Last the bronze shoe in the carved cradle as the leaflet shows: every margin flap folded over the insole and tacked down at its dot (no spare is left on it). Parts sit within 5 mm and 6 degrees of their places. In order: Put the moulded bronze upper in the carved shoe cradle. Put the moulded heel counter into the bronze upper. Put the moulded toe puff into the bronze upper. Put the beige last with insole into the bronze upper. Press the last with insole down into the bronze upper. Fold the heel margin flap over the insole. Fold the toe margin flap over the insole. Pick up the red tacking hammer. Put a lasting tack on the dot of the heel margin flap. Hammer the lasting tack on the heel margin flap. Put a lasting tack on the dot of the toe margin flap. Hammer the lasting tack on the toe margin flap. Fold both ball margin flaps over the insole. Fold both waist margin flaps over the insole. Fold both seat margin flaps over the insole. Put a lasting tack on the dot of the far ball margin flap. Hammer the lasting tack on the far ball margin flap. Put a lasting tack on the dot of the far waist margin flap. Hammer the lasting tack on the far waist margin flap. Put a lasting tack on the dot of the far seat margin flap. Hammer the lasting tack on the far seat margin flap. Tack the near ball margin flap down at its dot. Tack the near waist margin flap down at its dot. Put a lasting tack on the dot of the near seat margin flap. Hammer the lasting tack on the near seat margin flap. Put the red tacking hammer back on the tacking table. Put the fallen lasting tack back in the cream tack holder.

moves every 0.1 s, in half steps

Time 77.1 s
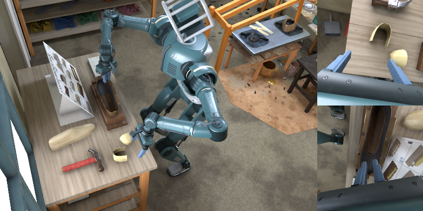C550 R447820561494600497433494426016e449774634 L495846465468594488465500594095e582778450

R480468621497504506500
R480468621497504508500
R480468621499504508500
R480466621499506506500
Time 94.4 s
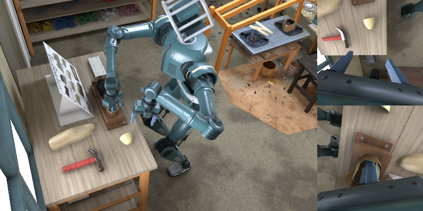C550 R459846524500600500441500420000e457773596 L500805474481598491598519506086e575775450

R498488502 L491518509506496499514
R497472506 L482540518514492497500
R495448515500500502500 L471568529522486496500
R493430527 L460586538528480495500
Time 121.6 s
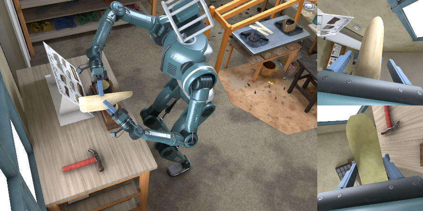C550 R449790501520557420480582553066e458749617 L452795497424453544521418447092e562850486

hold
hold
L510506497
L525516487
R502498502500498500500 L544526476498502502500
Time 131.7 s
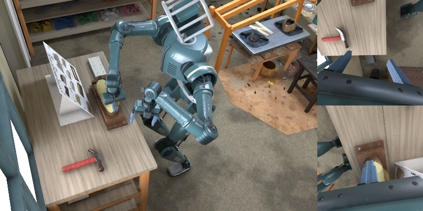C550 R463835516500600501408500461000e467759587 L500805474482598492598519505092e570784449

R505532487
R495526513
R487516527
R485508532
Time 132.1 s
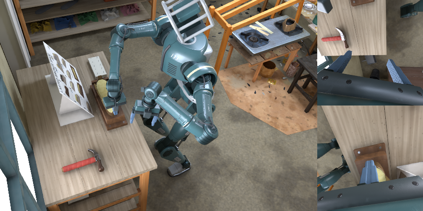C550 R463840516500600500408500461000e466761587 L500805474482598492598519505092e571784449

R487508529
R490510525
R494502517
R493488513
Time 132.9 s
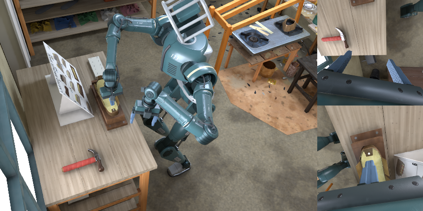C550 R457834530500600500408500461000e462754600 L500805473482598492598519505092e571784449

R456492603e475476593
R453498611502500498500e478484601
R453498611
R453498611
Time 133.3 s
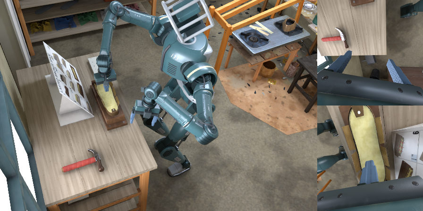C550 R447833553500600500408500461000e457750622 L500805474482598492598519505092e571784449

R453500611
R453500609e495522607
R456504601e498530601
R462510588e501538586
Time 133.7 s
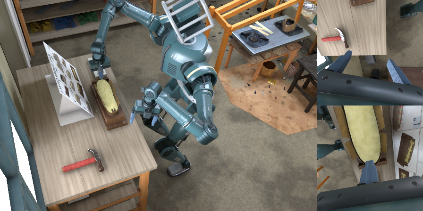C550 R436833577500600500408500461000e456754645 L500805474482598492598519505092e571784449

R474522563
R485534536
R496530504
R506522481500500500500
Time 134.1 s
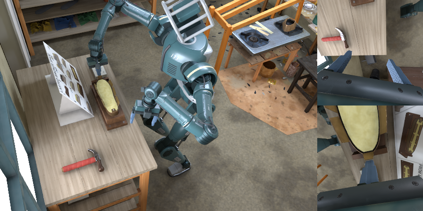C550 R433839586501600501408501461000e455759653 L500805474482598492598519505092e571784449

R511514471
R513508469
R513508473
R510510479
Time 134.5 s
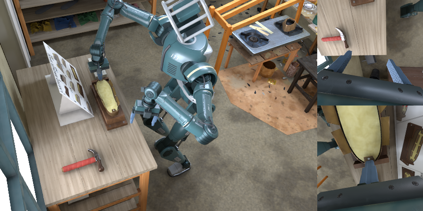C550 R435841580500600501408501461000e454760647 L500805474482598492598519505092e571784449

R505510487
R503508494
hold
hold
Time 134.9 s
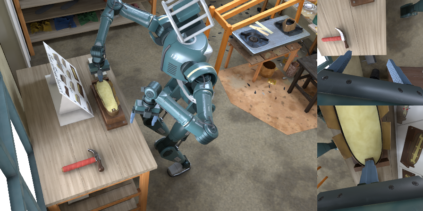C550 R436842579500600501408500461000e453760646 L500805474482598492598519505092e571784449

R504498496 L485510493498508500460
R505484493 L467522489494518501460
R503460492500504500500 L444536483490528501462
R502438498500510500520 L428544479488538501500
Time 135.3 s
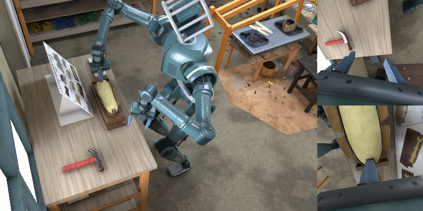C550 R436838577500600501408500462000e454758645 L493809471480598490598519492070e567786449

R494430519500526500500 L421550476486544499500
R486434542500542500500e524466542 L417552474486546499500
R481450556500550500500 L415554476486546501500
R482472562500554500500 L417554476486544501500
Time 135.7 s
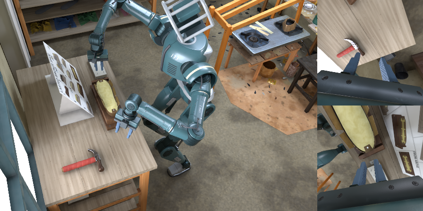C550 R434824585500600500401500489020e458752654 L475821466477597488589516457050e556790451

R480502564502554500500e511522555 L417554476484544502500
R480532562502554500500e505538552 L415552476484546502500
R482560560500552500500e501554548 L415552474486546499500
R483578556500548500500e500556540 L415552474486546501500
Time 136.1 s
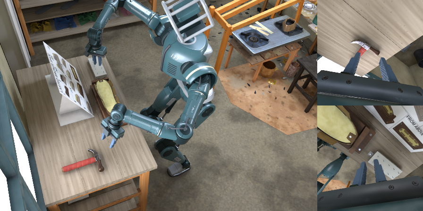C550 R430830599500600500405500530020e460760666 L457833460474595486569509428050e544794455

R485590552502542500500e502558536 L417552476486546501500
R486592544500538500500 L421550478486542501500
R489574533500530502500 L438536484488532501500
R494550523500520502500 L459524488492522501500
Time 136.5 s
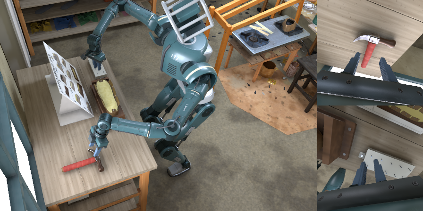C550 R427849609501600500417500556020e460770671 L441843456470594486544501410050e532797461

R497524512 L479510492496512502500
R498508504500502500500
R500500500
L500500500
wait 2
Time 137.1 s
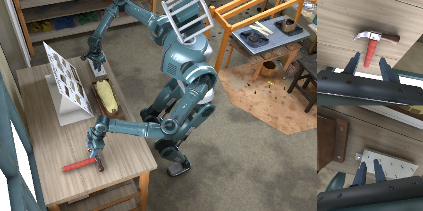C550 R426852610500600500420500560020e460772672 L438845455468594486539500408050e530797462

R500498498
hold
R500498500
hold
hold
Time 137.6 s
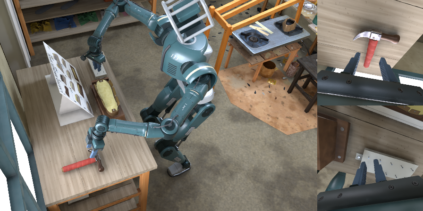C550 R427852610500600500420500560020e460772672 L438845455468594487539500408050e530797462

hold
L498514498
L496530496
L493550493
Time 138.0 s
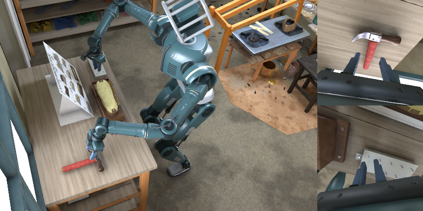C550 R427852610500600500420500560020e460772672 L437849454468594486539500408050e530799463

L493564493
L493562493500498500500
L493552493
L494540497
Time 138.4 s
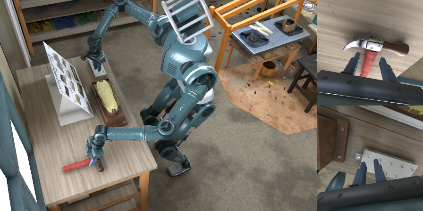C550 R427852610500600500420500560020e460772672 L436862453468594486540500408050e528804466

L496534498
L498522498500500500500
L498514498
hold
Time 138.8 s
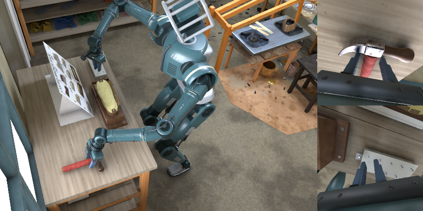C550 R427851610500600500420500560020e460772672 L435866452468594486540500408050e527806467

L500506500
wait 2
L500508502
L502510502502502500460
L502510502502502500460
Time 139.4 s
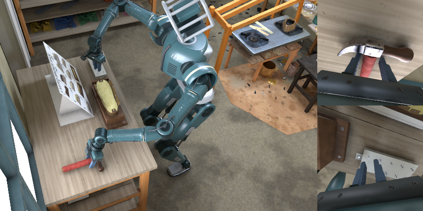C550 R427851610500600500420500560020e460772672 L436866452468594486539499408043e527806467

L501510506502500500460
L499510510502500500461
hold
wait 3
L499496506
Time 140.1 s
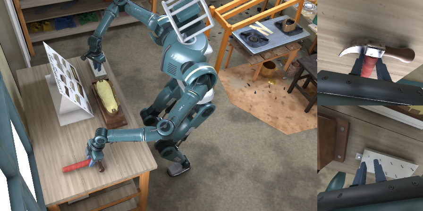C550 R427851610500600500420500560020e460772672 L436866452468594485540499408031e527806467

L499480506
L500460504502496500500
L504448504500486500500
L511460505500470500500
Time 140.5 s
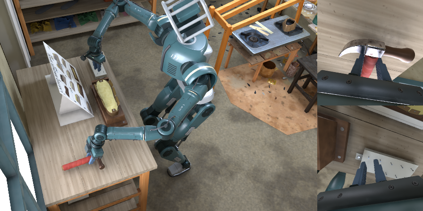C550 R427851610500600500420500560020e460772672 L436859453469594485544500410031e528803466

L517480506500456498500
L521492508500448498500
L521496512500444500500
L521498512502444500500
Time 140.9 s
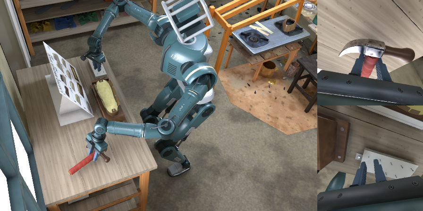C550 R426852610500600500420500560020e460772672 L440857455477594474574500433031e527802465

L523498512502444500500
L523498512500444498500
L521498512500444498500
L521496514502444500500
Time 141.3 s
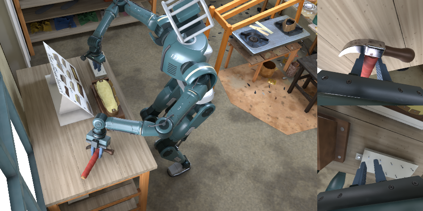C550 R426852610500600500420500560020e460772672 L445857457490594467596500470031e525802467

L523496514502444500500
L523498514500444498500
L523498514500444498500
L522498516502444500500
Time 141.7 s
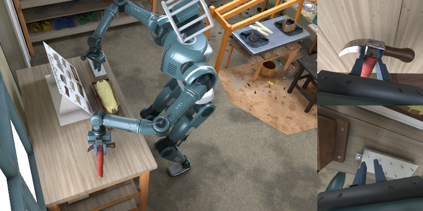C550 R426852610500600500420500560020e460772672 L450856460505594466599500513031e522803470

L523498514502444500500
L524498516500446498500
L522498518500446498500
L522498518502444500500
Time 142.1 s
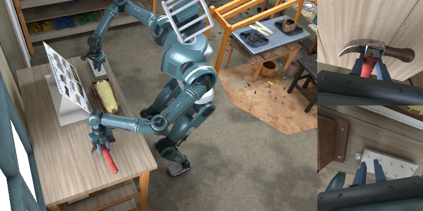C550 R426852610500600500420500560020e460772672 L455856464519594472585499553031e520804473

L522498518502444500500
L520498518500444500500
L520496518500444500500e498486496
L520496516500444498500e501468490
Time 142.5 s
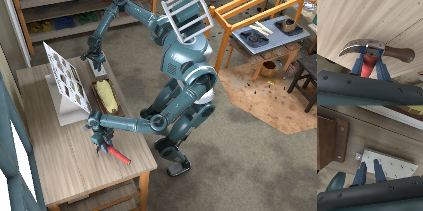C550 R426852610500600500420500560020e460772672 L460856468529594482554499584031e519804473

L520496516500444500500e503468486
L518496518502446500500e511474485
L518496516502448500500
L513496513500458500500
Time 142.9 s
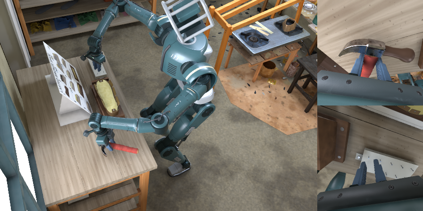C550 R426852610500600500420500560020e460772672 L464856471534594496515499599031e520799470

L509498511500472500500e505500493
L505498506500486500500e504494496
hold
hold
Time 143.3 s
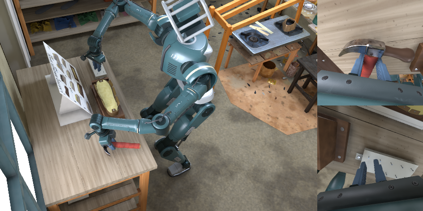C550 R426852610500600500420500560020e460771672 L466856473534594500501499600031e521799469

L500496500500500500500
L500498500
L498506500
L500518500
L500530500
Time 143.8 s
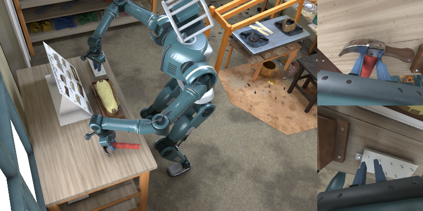C550 R426852610500600500420500560020e460771672 L466858473534594500501499600031e521800470

L500538500
L500534502
L500522500
L500510500
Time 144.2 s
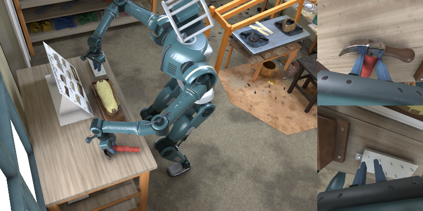C550 R426852610500600500420500560020e460771672 L466865473534594500501499600031e521803471

hold
L498500502
L498502500500500502520
hold
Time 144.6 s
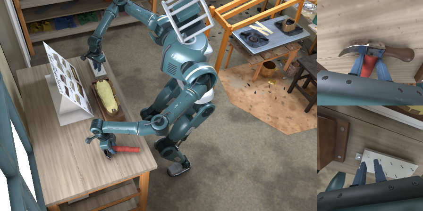C550 R427852610500600500420500560020e460771672 L465866473534594500502500600036e521803471

hold
L502502500
hold
hold
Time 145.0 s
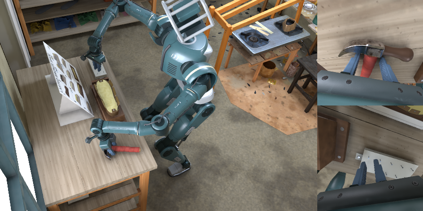C550 R427852610500600500420500560020e460771672 L465866473533594500502500600050e521803471

hold
L498502498501500510500
L494500499500500524500
L490498499500500542500
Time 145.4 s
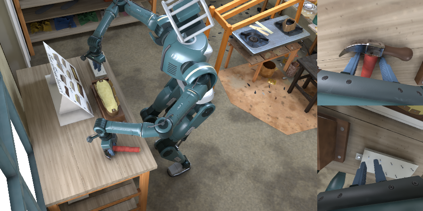C550 R427852610500600500420500560020e460771672 L465866473521598500502500600051e525803468

L486496501501500554500
L488496501502500558500
L488496499502500560500
L490496499502500560500
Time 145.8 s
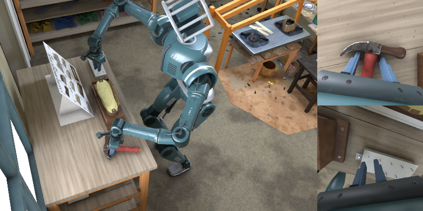C550 R427852610500600500420500560020e460771672 L462865473476597500502500600051e545805457

L492498499502500560500
L492498499502500560500
L494496501502500558500
L496494500501500546500
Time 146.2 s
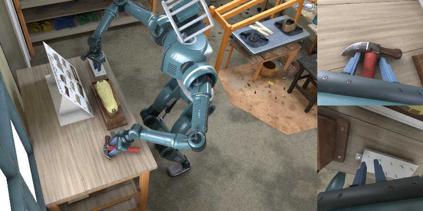C550 R427852610500600500420500560020e460771672 L461864473437578501502500600051e564807453

L498496500501500532500
L498498500502500516500
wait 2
L500500500500500500500
hold
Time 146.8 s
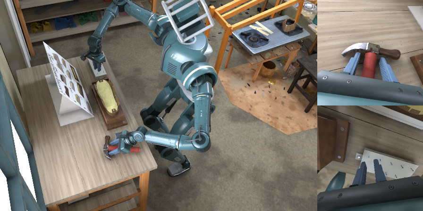C550 R427852610500600500420500560020e460771672 L461864473430571502502500600051e570808453

L500502500500498500500
L502504500500494502460
L502504500500496502460
L500502500500498500460
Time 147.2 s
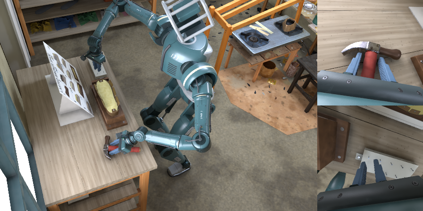C550 R427852610500600500420500560020e460771672 L461865473429570500500500600039e570809453

L498500500500500500461
hold
hold
hold
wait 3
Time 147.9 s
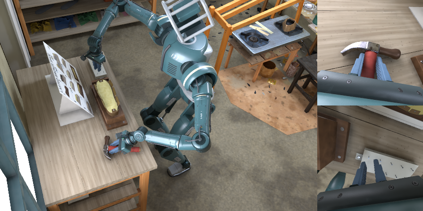C550 R427852610500600500420500560020e460771672 L461865473429570500500500600031e570809453

L500486500
L500470500
L500450500504496498500
L502444502512490497500
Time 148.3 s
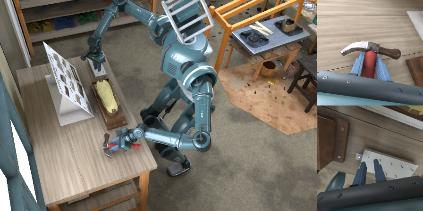C550 R426852610500600500420500560020e460771672 L461857473430572500498498600031e570807453

L504454502523478494500e497480494
L506470501533468489500e492488497
L506476503539464486500e490494499
L507478505541462484500e488494499
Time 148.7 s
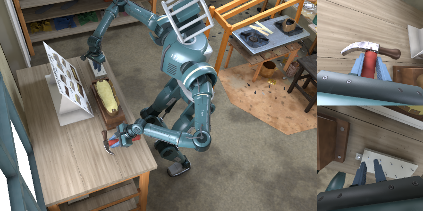C550 R426852610500600500420500560020e460771672 L462851474437578503472474592031e569804452

L506480503541460484500
L506478503539460486500
L507480505539462484500
L507478505539462484500
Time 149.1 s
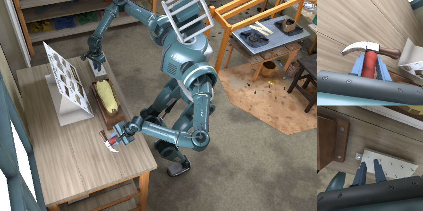C550 R427852610500600500420500560020e460771672 L464847475446583509442455568031e566803452

L507478505539462484500
L507478505539462484500
L507478505539462484500
L507478505538462482500
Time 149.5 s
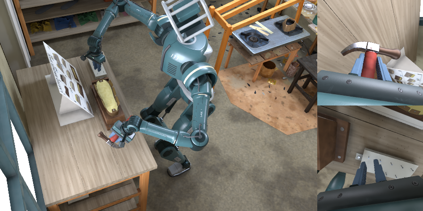C550 R426852610500600500420500560020e460771672 L465842476453586519420449532031e565803452

L505476506538462482500
L505476506538462482500
L507476505538462482500
L507476507538464480500
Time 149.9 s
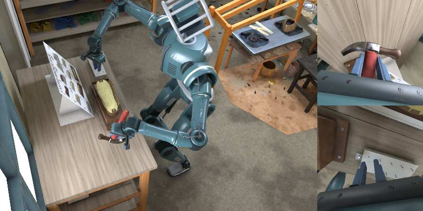C550 R426852610500600500420500560020e460771672 L466837477458585531410458492031e563802452

L507476507538464480500
L505474506540464480500
L505474506540464478500
L505474508542464476500
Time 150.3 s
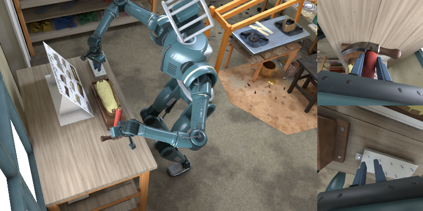C550 R426852610500600500420500560020e460771672 L467832479461580545412482457031e562802452

L505474508542464478500
L505474506540466478500
L505472506542468476500
L505472506542470476500
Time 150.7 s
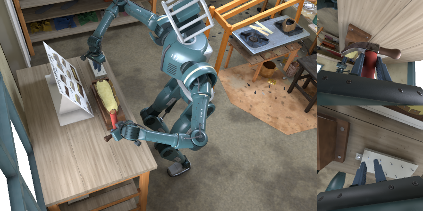C550 R426852610500600500420500560020e460771672 L468826480461570560426515434031e563802452

L505472506542470476500
L505472506544472476500
L505470506544474476500
L503470506544474476500
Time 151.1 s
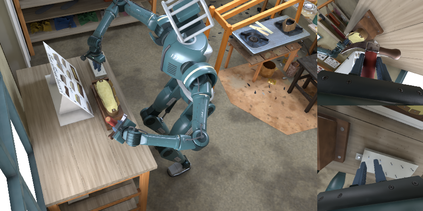C550 R426852610500600500420500560020e460771672 L469820482459556572448550431031e565802452

L503470506544476476500
L504470504546478475500
L504468504548478475500
L504468504550480473500
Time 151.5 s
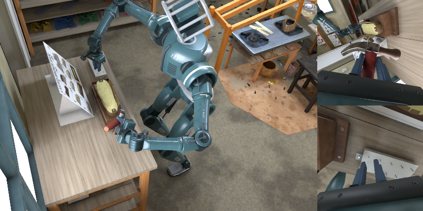C550 R426852610500600500420500560020e460771672 L470814483454537581472581448031e568803452

L503466506550484475500e514490497
L503466506548486477500e521466492
L502466504548486477500e519454490
L502466502548488477500e517454492
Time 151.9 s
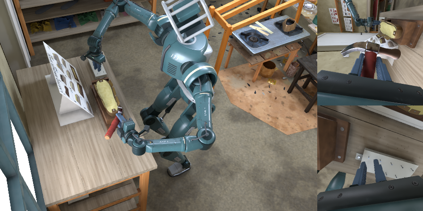C550 R427852610500600500420500560020e460772672 L470807484449514585493598480031e571797450

L502474500538492482500e512462495
L502482500527494489500e508476497
L502490500514498495500e506488499
Le502494500
